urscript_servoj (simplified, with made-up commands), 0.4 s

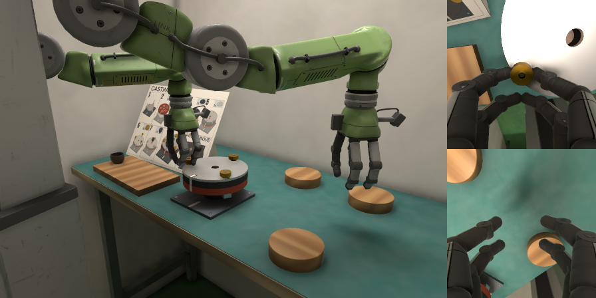R joints 38 -34 89 42 139 120 -112, 372 -429 140, 0 0 -100, -84 -55 0, 49, tips 18 -33 147, 18 33 146, -18 33 147, -18 -32 147. L joints -35 -47 94 43 36 -110 139, 350 8 109, -1 0 -100, -37 -93 0, 22, tips 19 19 146, 18 -19 146, -18 -6 141, -18 7 141. Torso joints 792. Base. Camera -304 -528 406, 81 50 -30, 52 -85 -2
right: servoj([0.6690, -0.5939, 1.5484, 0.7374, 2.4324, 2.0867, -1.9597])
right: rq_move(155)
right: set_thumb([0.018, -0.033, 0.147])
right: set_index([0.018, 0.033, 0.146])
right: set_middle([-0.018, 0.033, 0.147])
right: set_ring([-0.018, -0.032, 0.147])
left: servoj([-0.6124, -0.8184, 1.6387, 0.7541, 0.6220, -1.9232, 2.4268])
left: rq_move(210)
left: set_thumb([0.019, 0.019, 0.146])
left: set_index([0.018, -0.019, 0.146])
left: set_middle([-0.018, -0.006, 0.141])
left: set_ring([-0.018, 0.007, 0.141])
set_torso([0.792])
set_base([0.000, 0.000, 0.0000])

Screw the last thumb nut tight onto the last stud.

right: servoj([0.6699, -0.5957, 1.5491, 0.7387, 2.4328, 2.0865, -1.9603])
right: rq_move(154)
right: set_ring([-0.018, -0.033, 0.147])
left: servoj([-0.5676, -0.7635, 1.5303, 0.8548, 0.6530, -1.9856, 1.4472])
left: rq_move(242)
left: set_thumb([0.019, -0.007, 0.133])
left: set_index([0.018, 0.018, 0.126])
left: set_middle([-0.018, 0.017, 0.128])
left: set_ring([-0.018, -0.016, 0.127])
set_base([0.000, 0.000, -0.0001])
